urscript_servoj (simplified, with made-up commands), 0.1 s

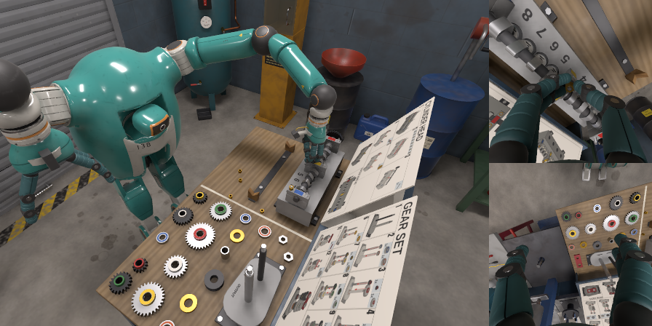R joints 125 85 -84 96 -62 107 131, 418 -319 1205, 0 0 -100, 0 100 0, 126, tips 0 -75 146, 12 74 147, -12 74 147. L joints 111 60 -112 65 -60 74 167, 585 332 975, 0 0 -100, -85 53 0, 6, tips 0 13 146, 12 -7 147, -12 -14 147. Torso joints 472. Base. Camera 901 -342 1629, -49 53 -70, 73 69 1
right: servoj([2.1836, 1.4841, -1.4633, 1.6704, -1.0834, 1.8669, 2.2778])
right: rq_move(0)
right: set_thumb([0.000, -0.075, 0.146])
right: set_index([0.012, 0.074, 0.147])
right: set_middle([-0.012, 0.074, 0.147])
left: servoj([1.9405, 1.0466, -1.9631, 1.1274, -1.0422, 1.2910, 2.9078])
left: rq_move(243)
left: set_thumb([0.000, 0.013, 0.146])
left: set_index([0.012, -0.007, 0.147])
left: set_middle([-0.012, -0.014, 0.147])
set_torso([0.472])
set_base([0.000, 0.000, 0.0000])

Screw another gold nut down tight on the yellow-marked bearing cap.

left: servoj([1.9386, 1.0477, -1.9570, 1.1311, -1.0473, 1.2927, 2.8690])
left: rq_move(255)
left: set_thumb([0.000, 0.004, 0.143])
left: set_index([0.012, -0.005, 0.145])
left: set_middle([-0.012, -0.008, 0.145])
